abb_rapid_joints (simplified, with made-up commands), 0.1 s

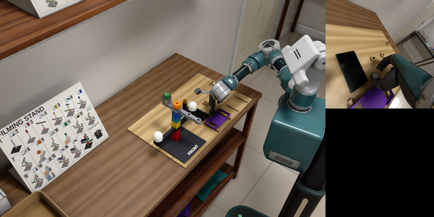R joints 80 58 -102 126 48 -104 136, 432 -247 50, -1 0 -100, 41 -91 0, 35, tips 15 22 125, 24 71 125, 7 72 125, -10 40 66, -21 39 60. Torso joints 664. Base. Camera 53 933 1179, 36 -63 -69, -87 -50 1
MoveAbsJ [79.8,57.7,-102.2,125.9,47.9,-104.2,136.3], v10, fine, tool0;
g_MoveTo 34.7;
Set_thumb [15.3,22.2,124.6];
Set_index [23.5,71.5,125.4];
Set_middle [6.6,72.2,125.0];
Set_ring [-9.9,40.0,65.9];
Set_little [-21.2,38.7,59.8];
Set_torso [664.4];
Set_base [0.0,0.0,0.0];

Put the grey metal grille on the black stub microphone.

MoveAbsJ [77.6,57.2,-103.1,124.8,45.5,-102.4,136.8], v150, fine, tool0;
g_MoveTo 34.5;
Set_thumb [15.4,22.7,124.6];
Set_index [24.0,70.9,125.5];
Set_middle [6.5,72.3,125.0];
Set_ring [-9.9,39.9,65.9];
Set_little [-20.9,38.7,59.8];
Set_base [0.1,0.1,0.0];
